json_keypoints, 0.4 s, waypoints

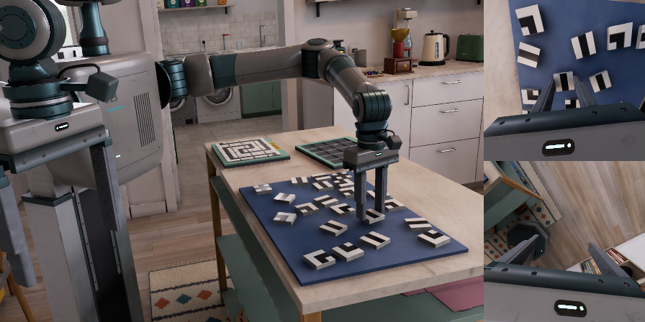R 397 -451 259, 0 0 -100, 0 -100 0, 128. L 629 214 42, 1 0 -100, -60 -80 -1, 47. Base. Camera 817 -776 509, -45 84 -31, 89 45 -7
{"right": {"points": [397.3, -451.5, 378.6, 397.5, -377.5, 258.6, 397.5, -525.5, 258.6]}, "left": {"points": [628.3, 213.6, 162.4, 609.2, 187.3, 42.1, 649.2, 240.8, 42.6]}, "base": [0.0, 0.0, 0.000]}

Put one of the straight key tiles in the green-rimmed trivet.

{"right": {"points": [397.0, -450.9, 378.9, 397.2, -377.1, 258.8, 397.3, -525.1, 259.0]}, "left": {"points": [591.2, 364.5, 185.4, 586.5, 336.6, 65.4, 596.7, 392.6, 65.4]}}
